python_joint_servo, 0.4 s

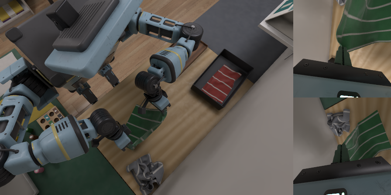R joints 147 34 -113 120 -98 68 1, 503 -120 251, 48 4 -88, -88 8 -47, 2. L joints 117 28 -80 115 69 -99 -9, 501 87 248, 47 4 -88, -88 5 -46, 2. Torso joints 426. Base. Camera 586 -103 1004, -23 23 -94, 70 71 0
right.servo_j([2.562, 0.594, -1.973, 2.090, -1.707, 1.183, 0.015])
right.gripper.move(0.002)
left.servo_j([2.046, 0.485, -1.395, 2.012, 1.200, -1.734, -0.154])
left.gripper.move(0.002)
torso.move(0.426)
base.move(0.000, 0.000, 0.000)

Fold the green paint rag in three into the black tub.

right.servo_j([2.621, 0.522, -1.906, 2.061, -1.729, 1.219, 0.056])
right.gripper.move(0.000)
left.servo_j([2.137, 0.571, -1.370, 2.068, 1.189, -1.748, -0.201])
left.gripper.move(0.001)
